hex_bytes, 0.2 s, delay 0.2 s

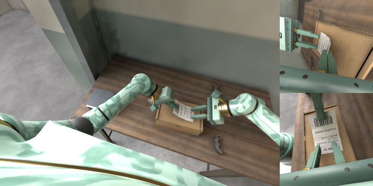R 254 585 261, -67 72 18, 26 0 96, 30. L 168 571 287, 76 61 -22, -59 79 17, 0. Base. Head 19 57. Camera 684, 0 84 54, 100 0 0

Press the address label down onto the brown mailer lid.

8057FE8338048047F4BA5808833818800800800FF0800800800800800
